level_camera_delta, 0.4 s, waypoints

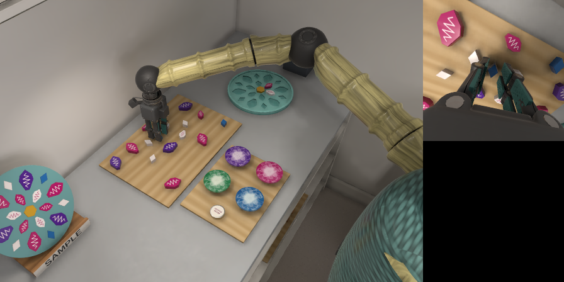R -188 984 945, 1 100 -1, 45 0 89, 28. Base. Camera 1823, 0 74 68, 100 0 0

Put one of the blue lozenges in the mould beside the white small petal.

R500505500500500500500 B500500500
